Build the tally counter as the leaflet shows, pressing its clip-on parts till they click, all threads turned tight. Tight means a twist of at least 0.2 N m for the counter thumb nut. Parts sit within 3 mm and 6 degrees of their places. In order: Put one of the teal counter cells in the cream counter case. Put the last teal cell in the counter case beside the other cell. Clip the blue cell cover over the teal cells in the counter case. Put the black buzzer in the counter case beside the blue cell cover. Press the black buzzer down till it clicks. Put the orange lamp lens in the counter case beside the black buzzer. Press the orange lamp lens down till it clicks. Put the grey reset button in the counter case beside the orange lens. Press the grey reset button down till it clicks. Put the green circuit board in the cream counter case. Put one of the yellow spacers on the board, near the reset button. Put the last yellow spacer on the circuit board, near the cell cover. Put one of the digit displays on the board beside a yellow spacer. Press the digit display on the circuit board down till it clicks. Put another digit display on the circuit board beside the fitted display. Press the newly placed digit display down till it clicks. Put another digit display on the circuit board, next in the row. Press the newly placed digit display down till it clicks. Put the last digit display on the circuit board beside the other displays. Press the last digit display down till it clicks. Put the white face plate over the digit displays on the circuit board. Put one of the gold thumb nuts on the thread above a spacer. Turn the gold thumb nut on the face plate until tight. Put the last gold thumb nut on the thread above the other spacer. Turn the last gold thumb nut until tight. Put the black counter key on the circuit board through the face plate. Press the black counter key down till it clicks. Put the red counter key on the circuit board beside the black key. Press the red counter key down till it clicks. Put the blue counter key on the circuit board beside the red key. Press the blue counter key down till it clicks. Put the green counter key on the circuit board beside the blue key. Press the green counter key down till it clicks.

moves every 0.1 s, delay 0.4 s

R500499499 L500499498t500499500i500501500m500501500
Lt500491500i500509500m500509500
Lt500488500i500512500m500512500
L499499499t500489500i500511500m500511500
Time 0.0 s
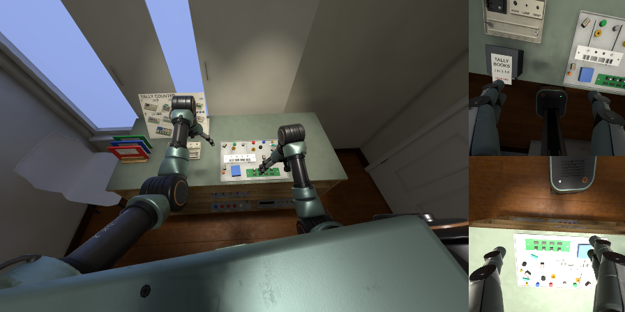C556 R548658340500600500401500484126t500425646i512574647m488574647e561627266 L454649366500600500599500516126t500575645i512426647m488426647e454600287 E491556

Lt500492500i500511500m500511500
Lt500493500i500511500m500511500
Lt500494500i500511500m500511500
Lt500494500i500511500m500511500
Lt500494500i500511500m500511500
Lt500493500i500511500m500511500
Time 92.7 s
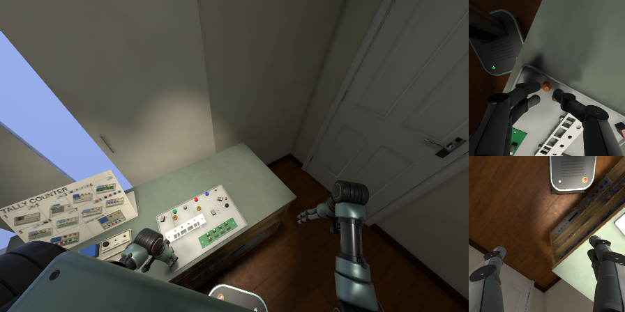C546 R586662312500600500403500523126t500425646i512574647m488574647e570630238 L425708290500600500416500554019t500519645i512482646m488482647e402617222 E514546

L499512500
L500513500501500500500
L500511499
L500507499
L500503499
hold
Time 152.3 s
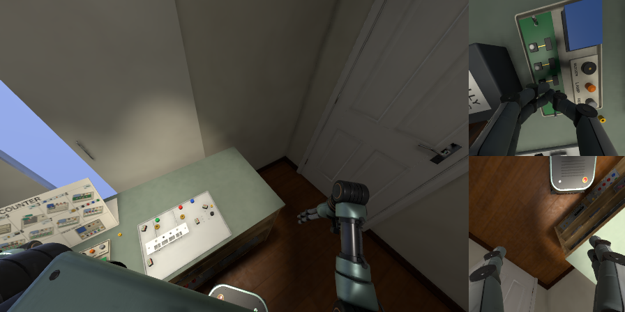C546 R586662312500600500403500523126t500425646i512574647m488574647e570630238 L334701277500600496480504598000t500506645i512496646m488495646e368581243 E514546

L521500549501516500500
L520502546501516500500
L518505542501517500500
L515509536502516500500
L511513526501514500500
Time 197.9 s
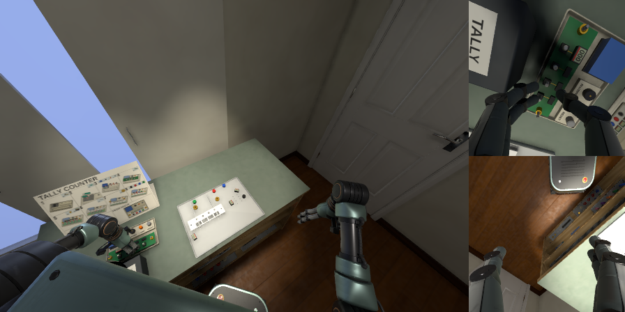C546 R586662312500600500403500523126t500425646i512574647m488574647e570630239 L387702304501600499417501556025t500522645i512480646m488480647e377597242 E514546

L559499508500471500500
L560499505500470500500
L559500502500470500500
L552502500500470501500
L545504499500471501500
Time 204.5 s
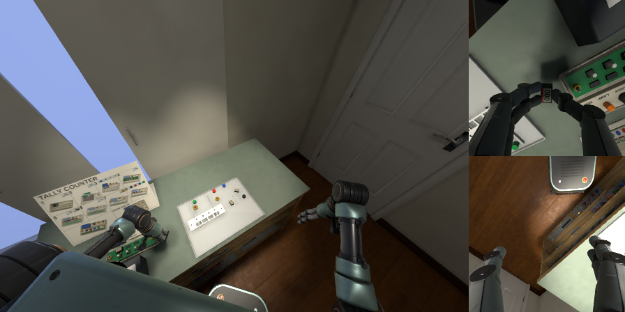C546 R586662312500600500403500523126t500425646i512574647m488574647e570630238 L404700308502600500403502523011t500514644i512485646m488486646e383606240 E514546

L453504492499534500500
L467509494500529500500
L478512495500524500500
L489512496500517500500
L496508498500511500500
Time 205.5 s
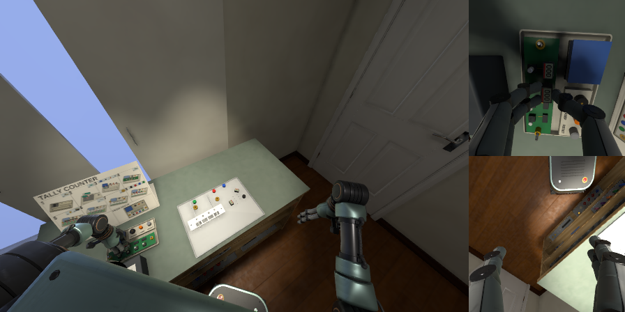C546 R586662312500600500403500523126t500425646i512574647m488574647e570630238 L369707302502600497454504589011t500514644i512485646m488486646e376596245 E514546

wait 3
L501498499
hold
Lt500473485
hold
hold
L501500499500501500500
L501501499500502500500
L501502499
L501503499
L501505499
L501506499
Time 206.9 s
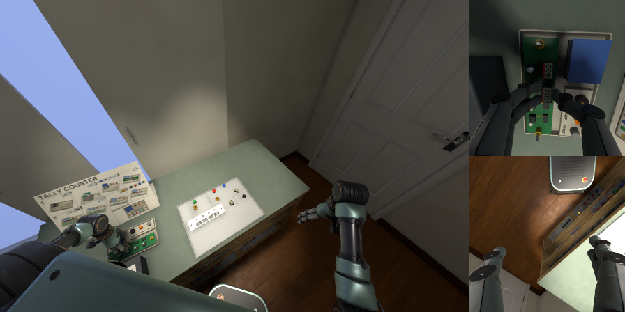C546 R586662312500600500403500523126t500425646i512574647m488574647e570630238 L369707302502600496455504589011t500514644i512485646m488486646e376596245 E514546

L501506499
L501505499
hold
hold
hold
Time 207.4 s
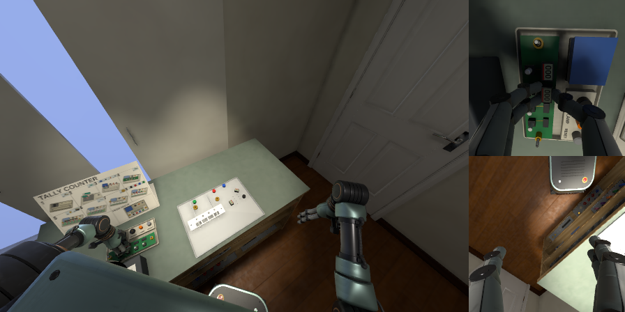C546 R586662312500600500403500523126t500425646i512574647m488574647e570630238 L369710302502600496455504589011t500514644i512485646m488486646e378599245 E514546

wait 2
L500500499t500479490i500518492m500519492
L499498500t500493497i500506498m500507498
Lt500501500i500499500m500499500
Lt500502500i500498500m500498500
L500498500t500503500i500497500m500497500
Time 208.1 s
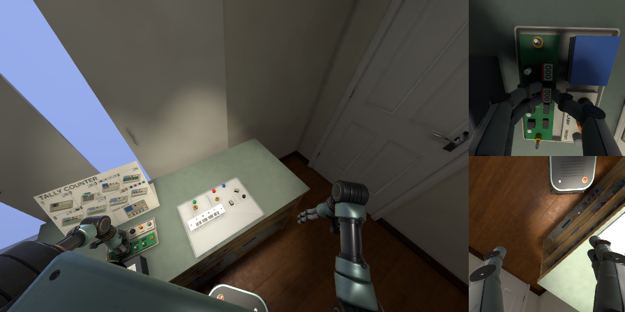C546 R586662312500600500403500523126t500425646i512574647m488574647e570630239 L369710303502600496455504589011t500514644i512485646m488486646e378600245 E514546

L500496500
L500494499
L501493498
L503491495t500501500m500499500
L504490492501500501500t500502500i500499500
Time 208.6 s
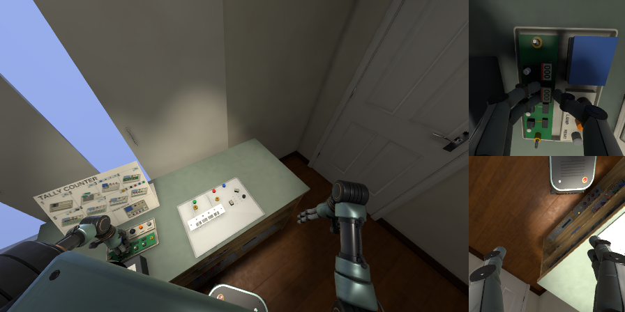C546 R586662312500600500403500523126t500425646i512574647m488574647e570630238 L369709303502600496455504589019t500518645i512481646m488482647e378599245 E514546

L506492487m500498500
L507496486501500501500t500502501
L506500489501500500500
L503503494501500500500
L501505497
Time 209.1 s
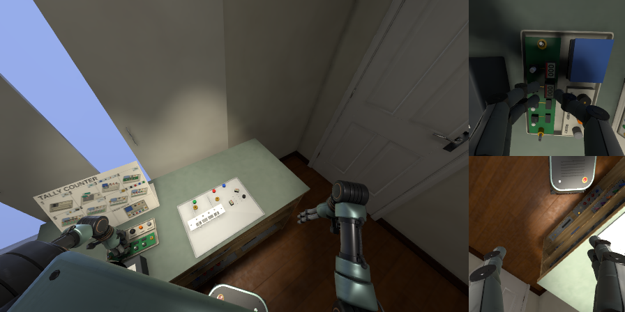C546 R586662312500600500403500523126t500425646i512574647m488574647e570630238 L370706300501600497455503589022t500520645i512481646m488481647e374593243 E514546

L501507499
L501510498t500501500
L501512498t500503501
L501515497
L501516497t500505503
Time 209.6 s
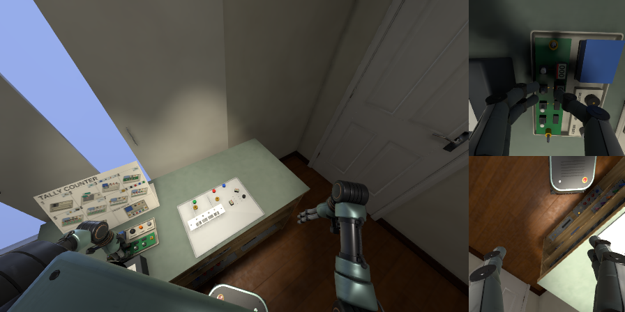C546 R586662312500600500403500523126t500425646i512574647m488574647e570630239 L371707298500600499455501589022t500519645i512480646m488480647e374593242 E514546

Lt500507504
Lt500509506
Lt500510507
Lt500511507
Lt500512507
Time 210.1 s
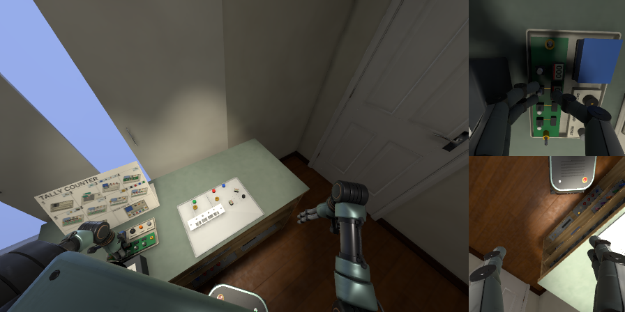C546 R586662312500600500403499523126t500425646i512574647m488574647e569630240 L370708300499600501455499590019t500516641i512480646m488480647e374595243 E514546

L502511495t500514507
L502506495t500514507
L501502496t500514507
L501499498t500513505
L500498499
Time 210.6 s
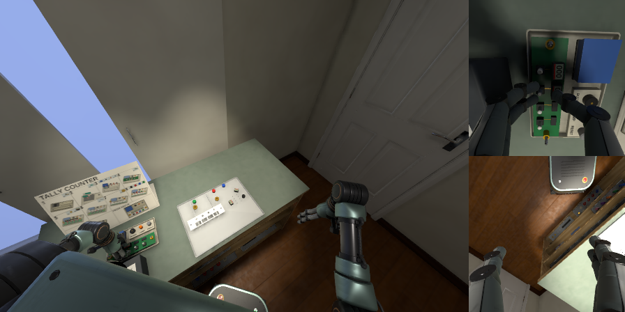C546 R585662312499600500403499523126t500425646i512574647m488574647e569630240 L370708299499600501455499589021t500518643i512480646m488480647e374594243 E514546

L500496500
L500491500t500507501
L500486499t500499499
L501487498t500492497
L501490498t500491496
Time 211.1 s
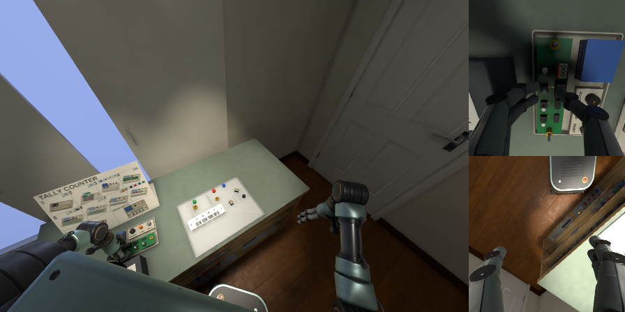C546 R586662312500600500403500523126t500425646i512574647m488574647e570630239 L372706297501600499455501589032t500529649i512480646m488480647e373591242 E514546

hold
hold
L501499499
hold
B500499500
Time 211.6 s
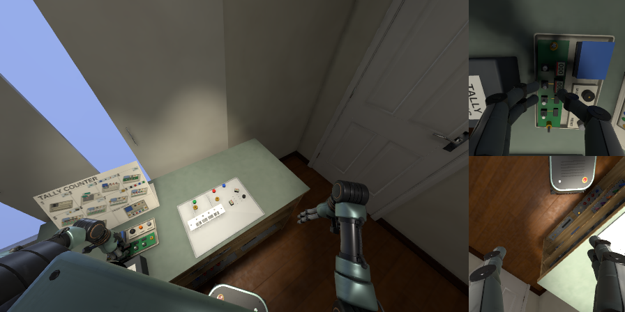C546 R586662312500600500403500523126t500425646i512574647m488574647e570630239 L372701297501600498455502589025t500523646i512480646m488480647e369584244 E514546

B505494500
B515485500
B527474500
B535465500
B541459500
B544455500
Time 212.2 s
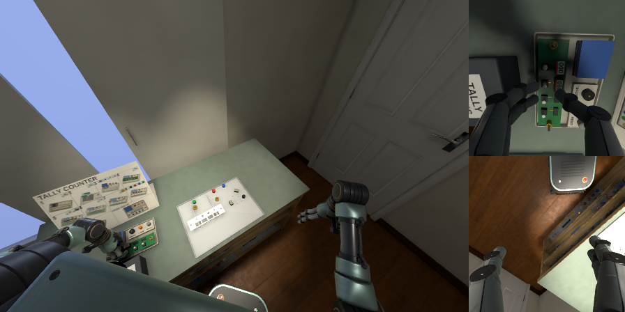C546 R587661312500600500403500523126t500425646i512574647m488574647e573630240 L373702298502600499455502589025t500522645i512480646m488480647e372584246 E514546

B542457500
B536463500
B529471500
B520480500
B509491501
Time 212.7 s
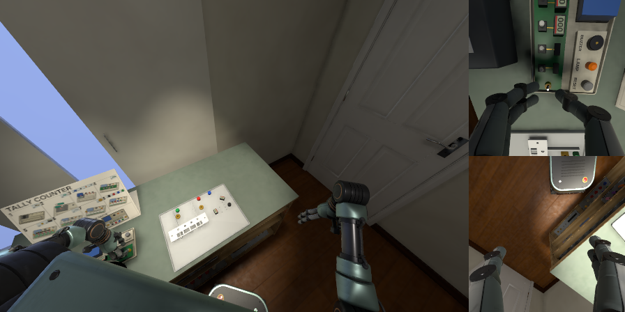C546 R586662311500600500403500523126t500425646i512574647m488574647e569630237 L371701297501600498455502589025t500522645i512480646m488480647e368584243 E514546

hold
hold
hold
hold
hold
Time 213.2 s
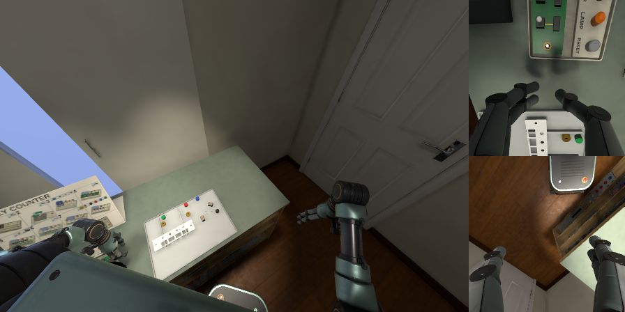C546 R585662311499600500403499523126t500425646i512574647m488574647e569630237 L371701296501600498455502589025t500522645i512480646m488480647e368584243 E514546

hold
hold
hold
hold
hold
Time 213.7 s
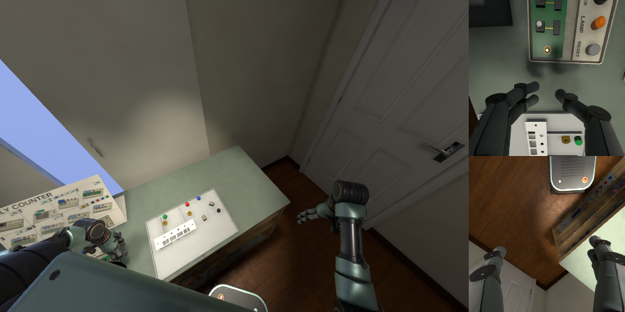C546 R586662312500600500403500523126t500425646i512574647m488574647e570630238 L372701297501600498455502589025t500522645i512480646m488480647e369584244 E514546

L508499504500494500500t500501500i500498500m500499500
L518500511500487500500
L532501520500476500500
L543501526500468501500
L551502532501463501500
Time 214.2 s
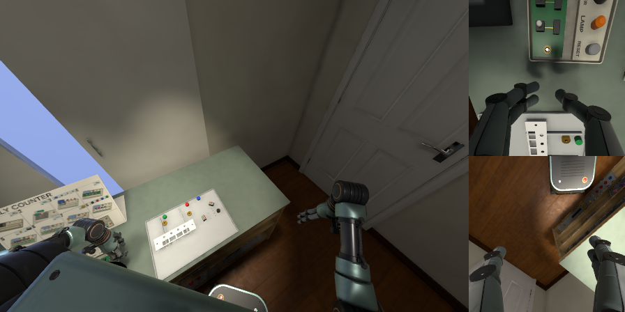C546 R586662312500600500403500523126t500425646i512574647m488574647e571630239 L373701298501600498453502588025t500522645i512480646m488480647e370585244 E514546

L554502534501462501500
L554502535500463500500
L553502535500463500500
L554503535500462500500
L554503534500462501500
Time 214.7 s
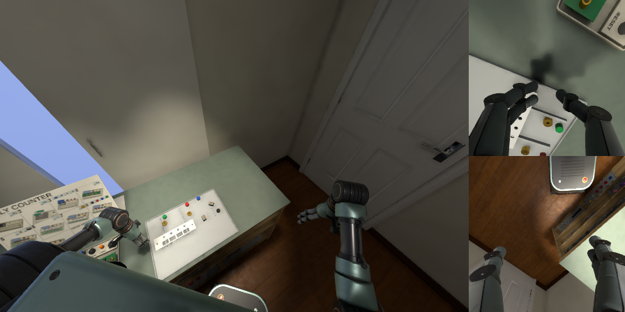C546 R586662312500600500403500523126t500425646i512574647m488574647e570630239 L394703312501600499414501551027t500523645i512478646m488479647e382605244 E514546

L555502535501462501500
L553502534501463501500
L553502534500463500500
L553503534500463500500
L554503535500462500500
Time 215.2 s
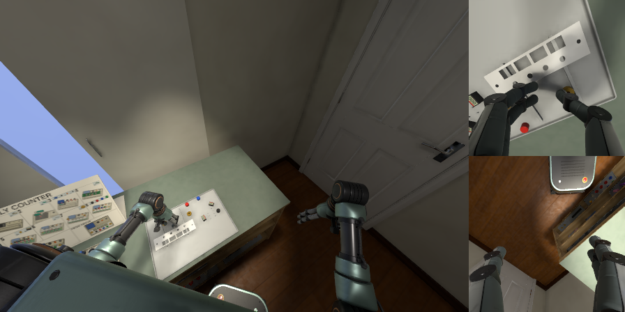C546 R586662311500600500403500523126t500425646i512574647m488574647e570630238 L421704330501600500401501487027t500523645i512478646m488479647e409625254 E514546

L553502534500462500500
L547501530500463500500
L541501526501464500500
L532501520501468500500
L525500516500473500500
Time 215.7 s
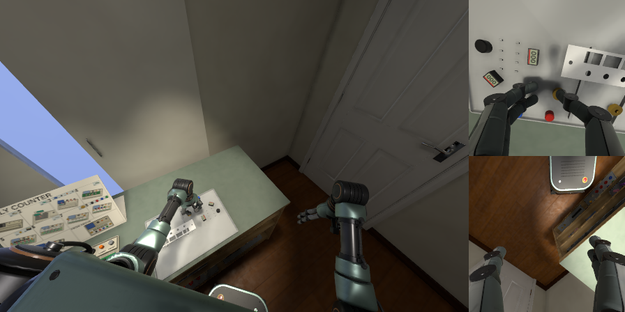C546 R586662311500600500403500523126t500425646i512574647m488574647e570630238 L448706349500600500430500428027t500523645i512478646m488479647e435629272 E514546

L515500509500482500500
L508500505500490500500
L503500501500495500500
hold
L500499498
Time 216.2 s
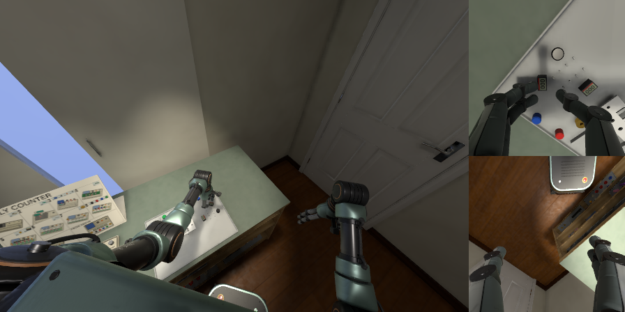C546 R586662311500600500403500523126t500425646i512574647m488574647e570630238 L464707359500600500474500403027t500523645i512478646m488479647e448623285 E514546

hold
L500499499
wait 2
L500502499501502500500
L500507499501503500500
L500511499
L499512500
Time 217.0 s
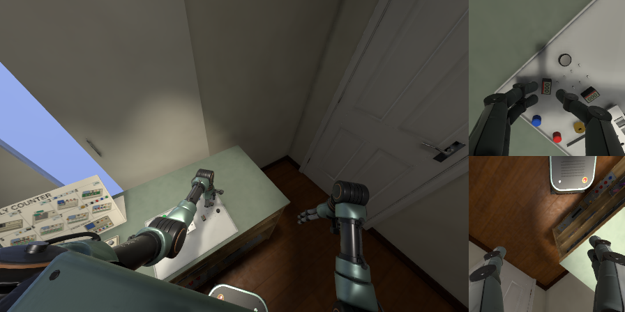C546 R586662311500600500403500523126t500425646i512574647m488574647e570630238 L465707360500600500478500402027t500523645i512478646m488479647e449623286 E514546

L500510500
L500507499t500496500i500504500m500505500
L500503499t500495500
L499501499i500504500m500505500
Lt500495500i500505500m500506500
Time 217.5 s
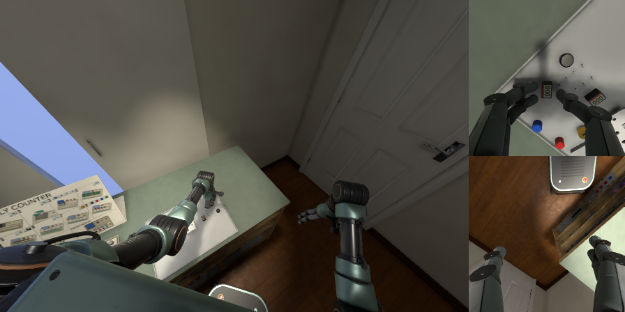C546 R586662311500600500403500523126t500425646i512574647m488574647e570630238 L465712360500600500476500403027t500523645i512478646m488479647e450621288 E514546

Lt500495500m500505500
Lt500498500i500505500m500506500
Lt500494498i500504499m500505498
Lt500482492i500512495m500514494
Lt500472484i500520490m500521489
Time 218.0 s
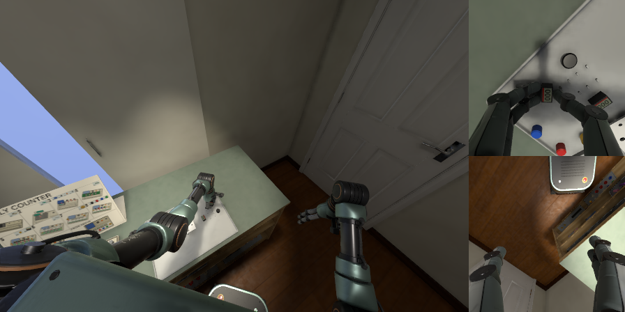C546 R586662311500600500403500523126t500425646i512574647m488574647e570630238 L465714360500600500476500403016t500517646i512483647m488485647e450621289 E514546

L500495499t500470482i500522489m500524488
L500491499t500470483i500523489m500525488
L500484499t500471484
L500478498
L500474498
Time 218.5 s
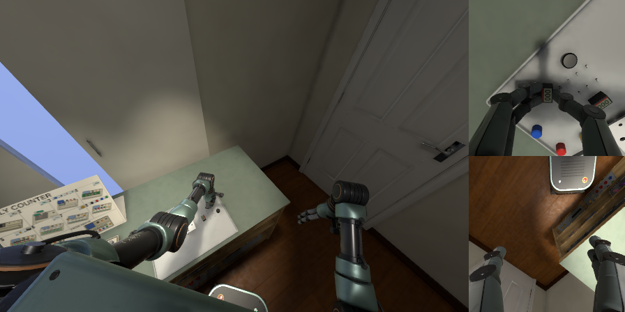C546 R586662311500600500403500523126t500425646i512574647m488574647e570630238 L465714360500600500476500403011t500515645i512485646m488486647e450621289 E514546

L500474498
L499480499
L499488499
L500494500
hold
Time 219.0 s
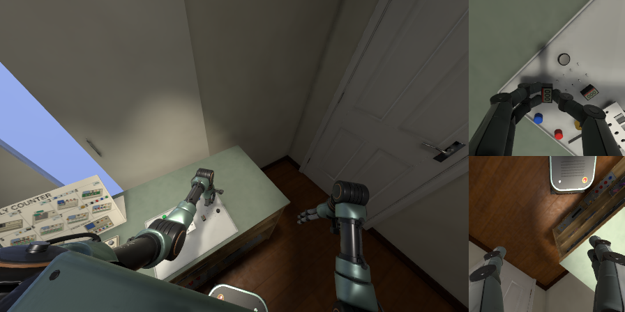C546 R586662311500600500403500523126t500425646i512574647m488574647e570630238 L465703360500600501476501403011t500514644i512486646m488486647e449624284 E514546

hold
hold
hold
B497503500
B488512499
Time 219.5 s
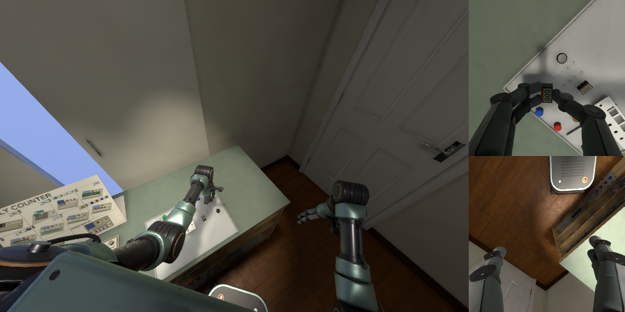C546 R586662311500600500403500523126t500425646i512574647m488574647e570630238 L465700360500600500476500403011t500514644i512486646m488486647e448624283 E514546

B477523499
B467533498
L493498495 B463537499
B465535499
B474526499
B486514499
hold
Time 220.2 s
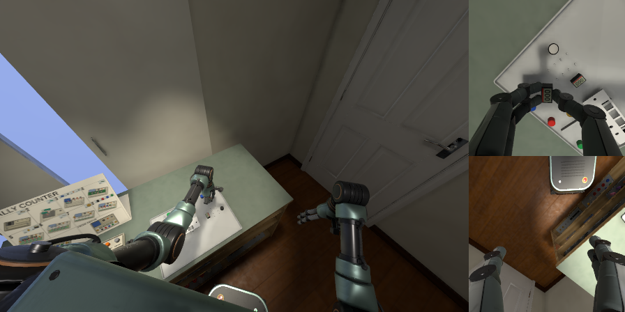C546 R585662310499600500403499523126t500425646i512574647m488574647e565630234 L464700359499600500476500403011t500514644i512486646m488486647e444624280 E514546

hold
hold
hold
hold
hold
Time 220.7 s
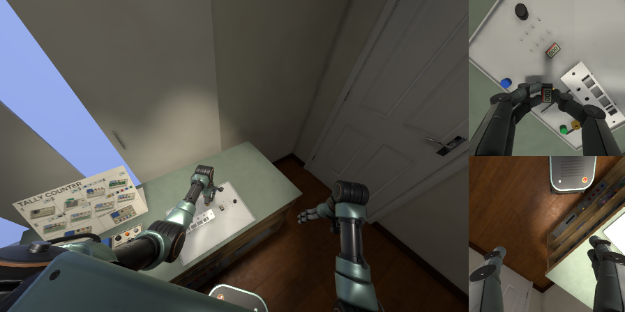C546 R587661312500600500403500523126t500425646i512574647m488574647e573630240 L467700361501600501476501403011t500514644i512486646m488486647e452624285 E514546

hold
hold
hold
hold
L492499494500505500500
